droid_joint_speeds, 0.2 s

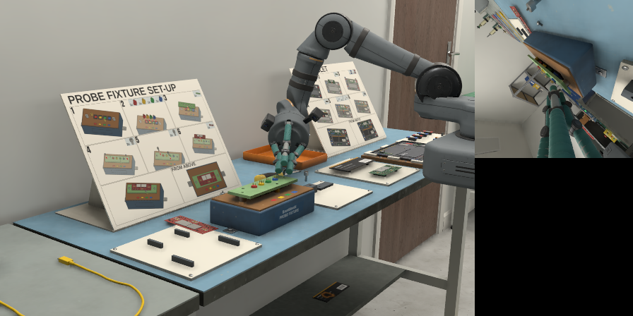R joints 17 -41 57 106 52 92 -101, 399 346 98, -48 84 -26, 14 -22 -97, 11. Torso joints 664. Base. Camera -336 1474 429, 59 -77 -23, -79 -61 1

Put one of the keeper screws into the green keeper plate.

[0.01, -0.02, 0.03, 0.04, 0.04, -0.02, -0.11, 0.93, 0.000, 0.000, 0.000, 0.00]
